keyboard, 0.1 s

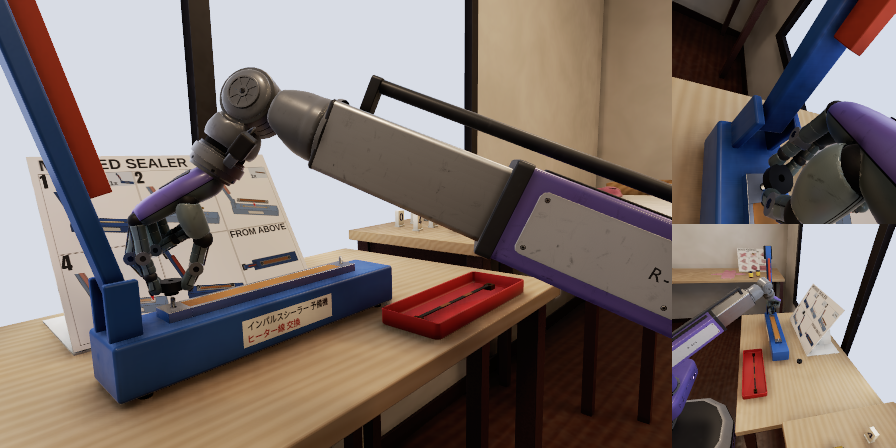R -198 126 487, 0 100 0, -98 0 -17, 19, tips 15 30 121, 24 63 123, 6 64 122, -8 28 64, -17 31 56. Base. Camera 236, 0 13 99, 100 4 0

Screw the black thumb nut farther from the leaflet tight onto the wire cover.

> d1 f3 x15
